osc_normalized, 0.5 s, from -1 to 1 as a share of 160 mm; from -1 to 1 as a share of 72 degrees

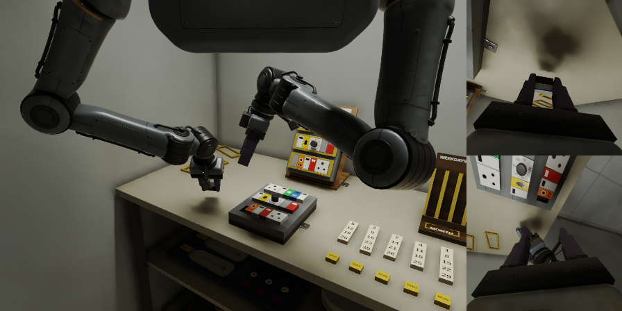R 227 39 202, 0 34 -94, -100 -1 -1, 60. L 318 153 62, 50 -1 -86, 1 100 0, 35. Base. Camera -560 -12 500, 93 10 -35, 10 -99 -1

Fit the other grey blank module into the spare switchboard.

[-0.001, 0.009, -0.039, 0.000, 0.000, 0.000, -0.27, 0.226, -0.464, 0.351, -0.150, -0.373, -0.553, 0.99, 0.000, 0.000, 0.000]
